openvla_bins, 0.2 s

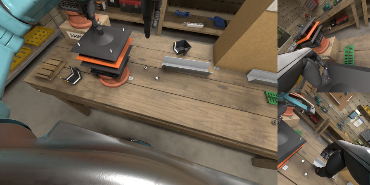R 37 -207 339, 1 46 89, 30 -85 43, 41, tips 15 19 124, 24 75 126, 7 74 125. L -196 -295 457, 0 47 88, 53 75 -40, 5, tips 18 -31 105, 19 -57 105, 6 -44 73. Base. Camera 513, 0 -47 -88

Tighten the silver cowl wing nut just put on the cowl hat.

128 128 128 128 128 128 109 128 128 128 128 128 128 128 128 128 127 130 132 128 130 132 12 128 123 126 129 132 127 128 127 129 128 128 128
